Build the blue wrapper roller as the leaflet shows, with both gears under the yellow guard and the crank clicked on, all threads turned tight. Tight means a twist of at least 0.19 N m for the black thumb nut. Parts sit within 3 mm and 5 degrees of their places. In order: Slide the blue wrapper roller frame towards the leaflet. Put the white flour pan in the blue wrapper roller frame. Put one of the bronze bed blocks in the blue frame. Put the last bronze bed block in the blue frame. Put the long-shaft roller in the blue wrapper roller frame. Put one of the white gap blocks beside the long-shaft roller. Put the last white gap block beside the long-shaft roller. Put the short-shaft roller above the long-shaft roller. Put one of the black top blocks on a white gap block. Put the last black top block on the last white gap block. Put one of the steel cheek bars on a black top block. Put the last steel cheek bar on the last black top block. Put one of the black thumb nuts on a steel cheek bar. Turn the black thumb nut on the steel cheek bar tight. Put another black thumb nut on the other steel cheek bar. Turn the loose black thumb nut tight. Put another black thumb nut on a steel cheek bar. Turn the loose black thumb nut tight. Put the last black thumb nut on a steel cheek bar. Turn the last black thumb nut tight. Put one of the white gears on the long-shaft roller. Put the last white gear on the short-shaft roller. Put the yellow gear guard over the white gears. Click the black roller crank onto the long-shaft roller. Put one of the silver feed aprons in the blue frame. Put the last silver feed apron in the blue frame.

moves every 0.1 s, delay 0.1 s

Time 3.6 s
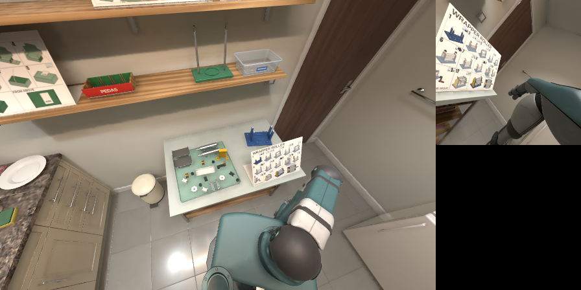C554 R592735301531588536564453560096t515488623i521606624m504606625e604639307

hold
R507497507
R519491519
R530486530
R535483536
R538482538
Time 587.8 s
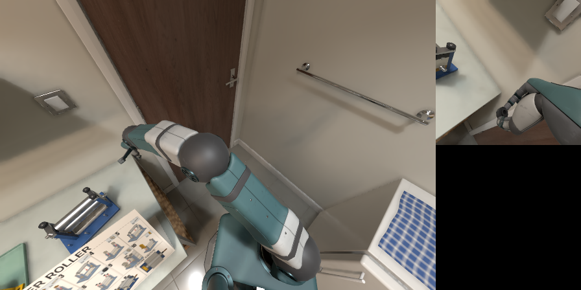C554 R397655342500600500417500555009t515530624i515563625m507545562e490567284

B560505587
B560505587
B559505586
B558505584
B556505582
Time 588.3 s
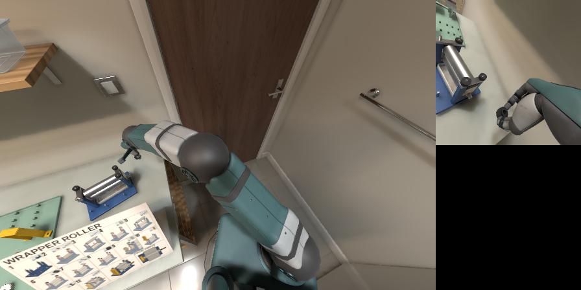C554 R397655342500600500417500555009t515530624i515563625m507545562e490567284

B555505580
B552505576
R500500500 B550504571
B547504566
R500500500500500500500 B544504562
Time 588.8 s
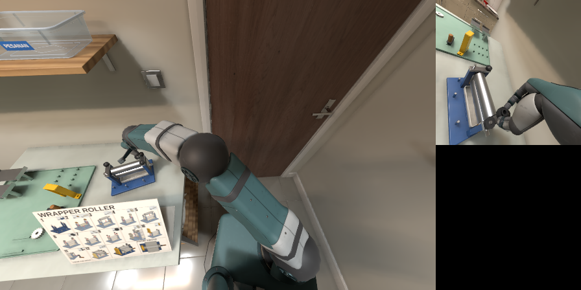C554 R397655342500600500417500555009t515530624i515563625m507545562e490567284

R500500500 B540503557
B536503549
B532502542
B528502536
R501499500 B523502529
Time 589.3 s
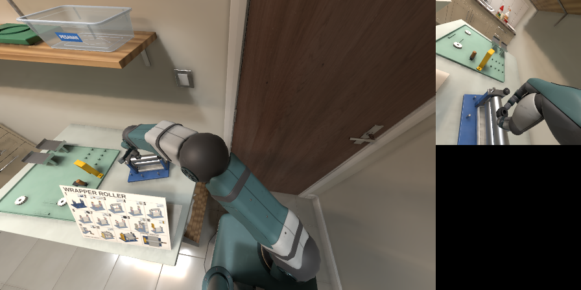C554 R397655342500600500417500555009t515530624i515563625m507545562e490567284

R501499500 B518501523
B513501515
R501500501 B509501510
B504501506
hold
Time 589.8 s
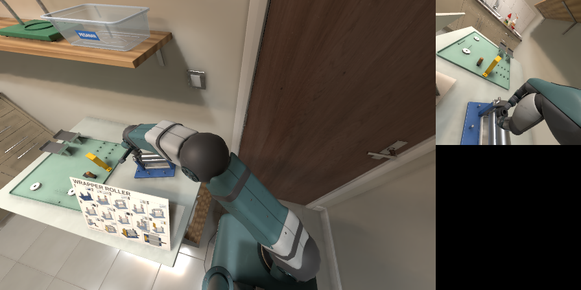C554 R397655342500600500417500556009t515530624i515563625m507545562e490567284

hold
hold
hold
hold
hold
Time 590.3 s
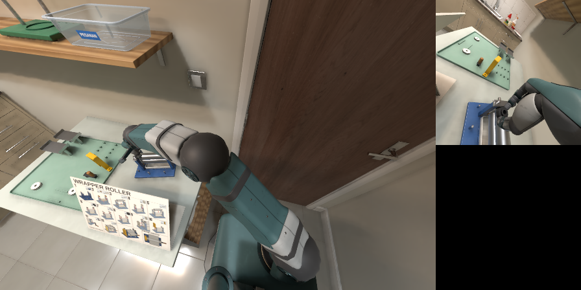C554 R397655342500600500417500556009t515530624i515563625m507545562e491567284

hold
hold
R489505506 B500500500
R478510511
R475514513
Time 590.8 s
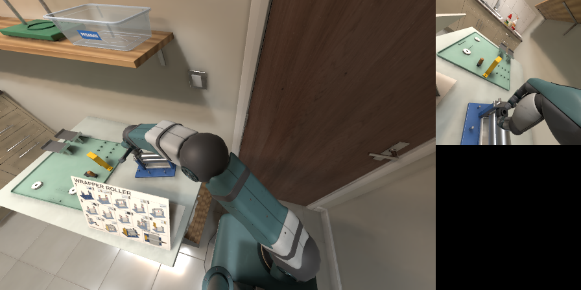C554 R395656343500600500417500556009t515530624i515563625m507545562e489569285

R480512511
R489507506
hold
hold
hold
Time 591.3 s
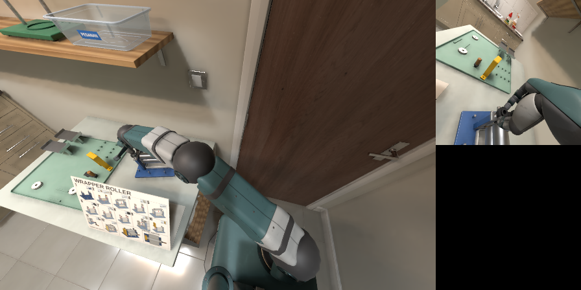C554 R387661348500600500417500555009t515530624i515563625m507545562e483580289

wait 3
R500500500
R499501501
R498503501
R499505501
R500505500
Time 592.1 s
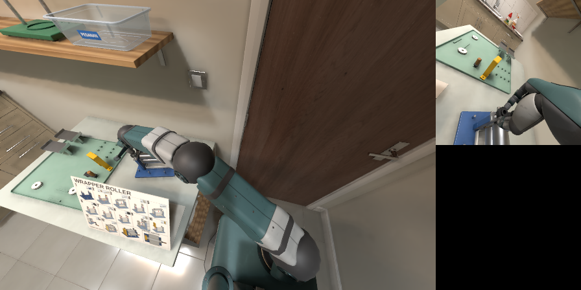C554 R387661348500600500417500555009t515530624i515563625m507545562e483580289

R500505500
R500506500
R500506500
R501504500
hold
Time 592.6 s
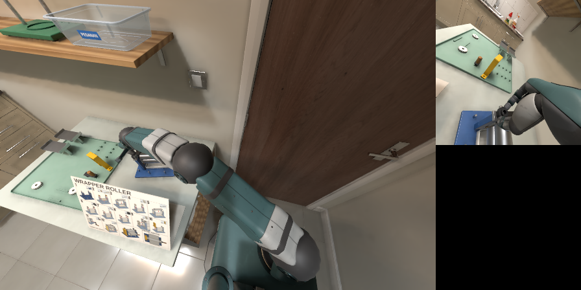C554 R387664348500600500417500555009t515530624i515563625m507545562e482582289

hold
R500500500
hold
hold
hold
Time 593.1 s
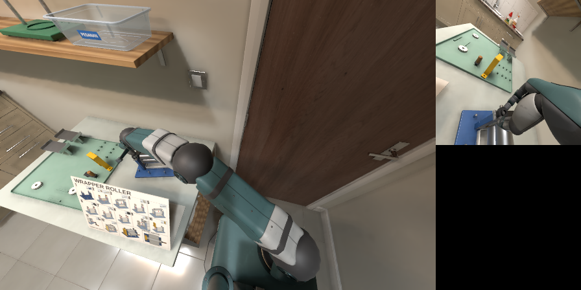C554 R387665348500600500417500555009t515530624i515563625m507545562e482582289

hold
Rt500504499i500496499
Rt500499500i500499500
Rt500498500i500502500
Rt500496500i500504500
Rt500495500i500507500m500500502
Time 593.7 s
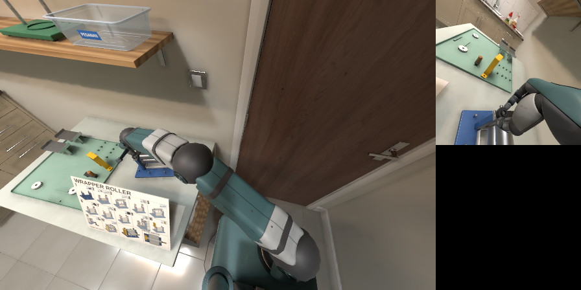C554 R387665348500600500417500555012t515527624i515565625m507545562e482582289

Rt500495500m500498507
Rm500499509
Rm500499507
R505500500m500500505
R514502501500501500500
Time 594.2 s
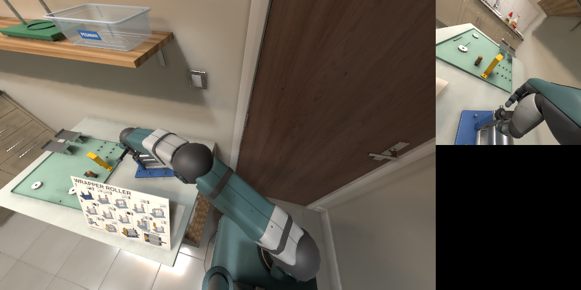C554 R387665348500600500417500555020t515522624i515571625m507543571e482582289

R519502501500502500500m500500502
R519500499m499501502
R515500495
R512500491
R507499488500499500500
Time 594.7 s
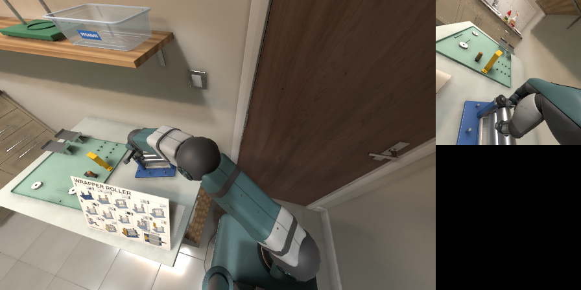C554 R395665347500600500418500557020t515522624i515572625m506544574e486575289

R502499486500498500500
R496500486
R491501488500498499500
R487500493500498499500
R485500499
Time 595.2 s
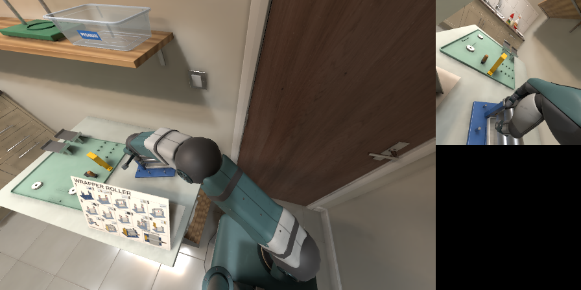C554 R394665341500600500416500554020t515522624i515570625m506544574e487572286

R486501504500499500500
R488501509500500500500i499505501
R493501513500501500500i499507501
R499501517500502500500i498508501
R505501516500503500500i498506501
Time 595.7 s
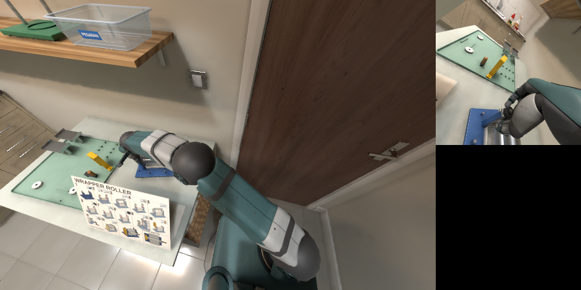C554 R388665344500600500416500554020t515522624i516571625m506544574e483578287

R511501513
R514500507500502500500i499500500
R515499502i500497499
R514499497i501496499
R512500492
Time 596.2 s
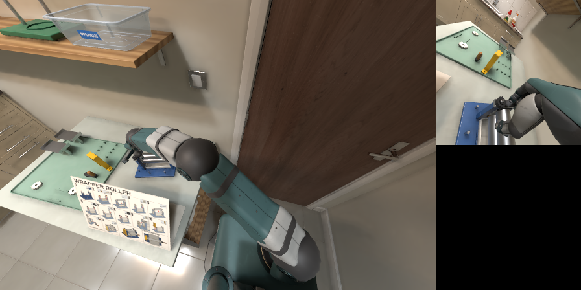C554 R394665348500600500418500557021t515522624i515574625m506544574e485577289

R507499488
R502500485500499500500
R496499486500498500500
R491500488500497500500
R487500494
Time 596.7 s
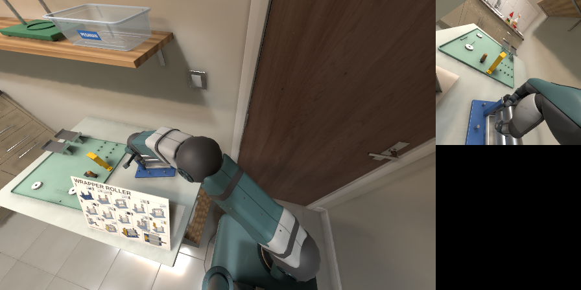C554 R395665342500600500417500555020t515522624i515571625m506544574e487572286

R486501499500499500500
R486501504i499502501
R488501509
R493501513500501500500i498507502
R499501517500502500500i498508501
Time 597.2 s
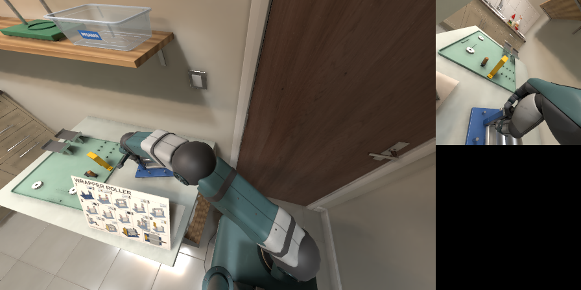C554 R389665343500600500416500554018t515522624i516566625m506544574e484577287

R505501517500502500500i498507501
R511501514500503500500
R514500507
R515499501i500497499
R514499496
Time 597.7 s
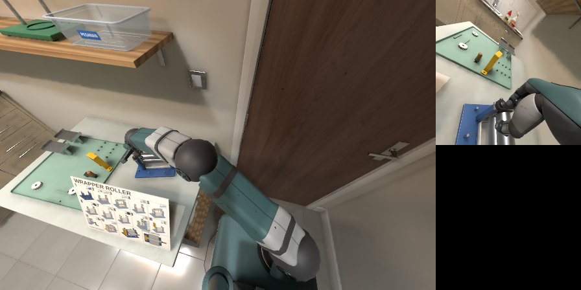C554 R392666348500600500418500557022t515522624i514575626m506544574e485578289

R512500492
R507500489i500499500
R502500486500499500500i500499500
R496499486500498500500
R491500488500497500500
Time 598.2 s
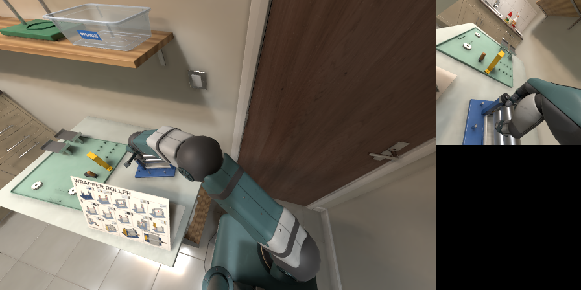C554 R396665343500600500417500556020t515522624i515571625m506544574e487572287

R487500493
R486500499
R486500504
R488501509i499505501
R492501514i499507501
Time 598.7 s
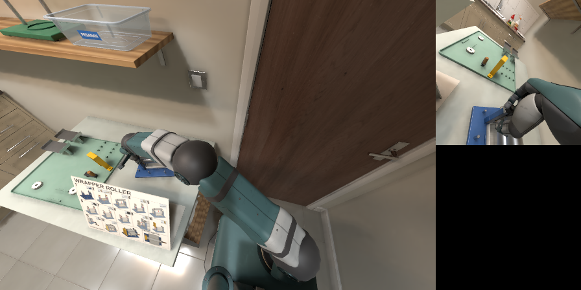C554 R390665341500600500416500554018t515522624i516566624m506544574e485575286

R499501517500502500500i499508501
R506501516i499506501
R510501512500502500500
R513500507500502500500i499500500
R515499502i500497500
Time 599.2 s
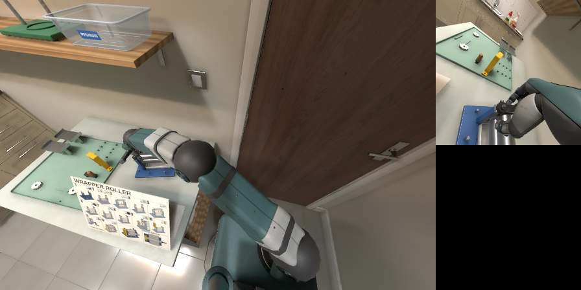C554 R391665348500600500417500556022t515522624i515575626m506544574e484579289

R514499496i500496499
R512500491
R507500488
R502500486500498500500i500499500
R496499487
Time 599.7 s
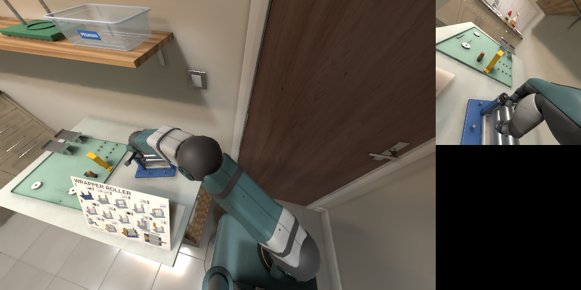C554 R396665344500600500418500557020t515522624i515572625m506544574e487573287

R491500488500498500500
R487500493500498500500
R486500499
R486501504
R488501509i499505501
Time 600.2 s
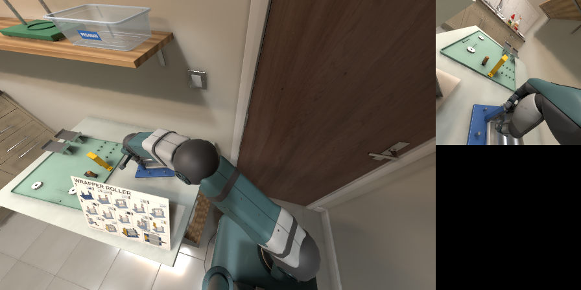C554 R391665341500600500416500554018t515522624i516566624m506544574e485574286

R493501513i498508501
R499501517500502500500i498509502
R505501517i498506501
R510501513500503500500
R513500507i499499500
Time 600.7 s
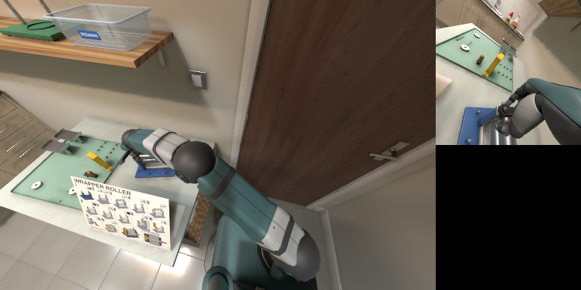C554 R390665347500600500417500555022t515522624i515575626m506544574e483579288

R515499501500502500500i500497499
R515499496
R512500492500500500500
R507500488500499500500
R502500486500498500500i500499500
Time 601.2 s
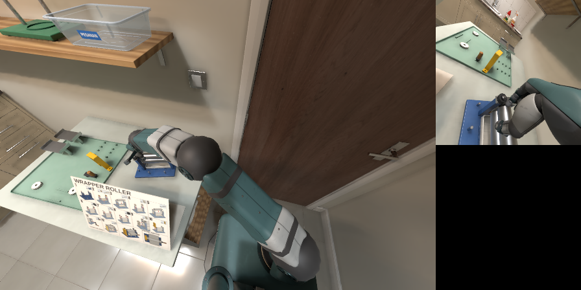C554 R396666346500600500418500557021t515522624i515572625m506544574e487574288

R497499487500498499500
R491500489500497499500
R487500493500498500500
R485500498
R486500504i500503501
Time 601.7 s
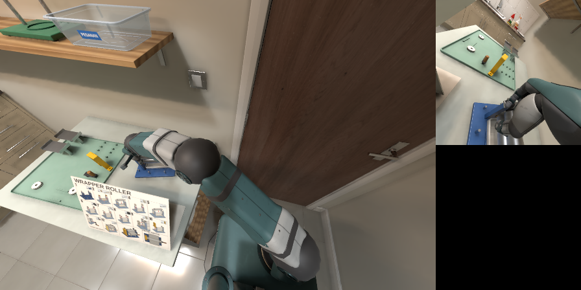C554 R393665341500600500416500554019t515522624i515568625m506544574e486573286

R488501509i500505501
R492501510i499508501
R497501508i498509501
R500501504i498507501
hold
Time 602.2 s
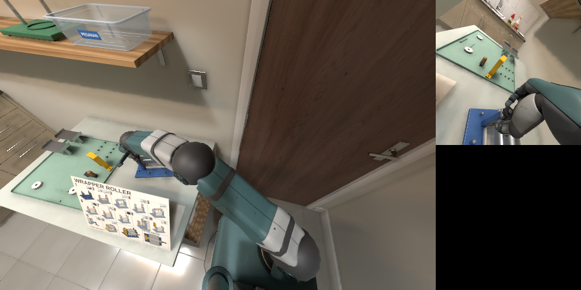C554 R388665343500600500416500554021t515522624i515573625m506544574e483578287

hold
Ri499499500
R500500501i500498500
R498500508500501500500i500497500
R497500514
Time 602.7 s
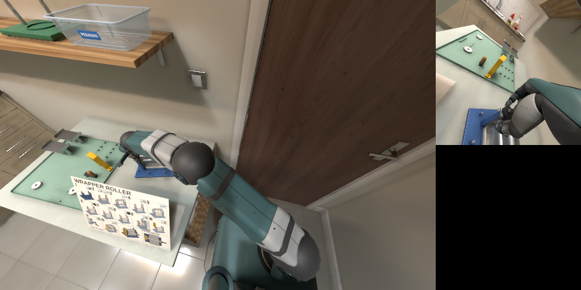C554 R388665344500600500416500554022t515522624i515575626m506544574e483579287

R497500511503497499500i500497499
R498500503507491499500
R500500498510488498500
R501500498511486498500i500499500
R500500498512486497500
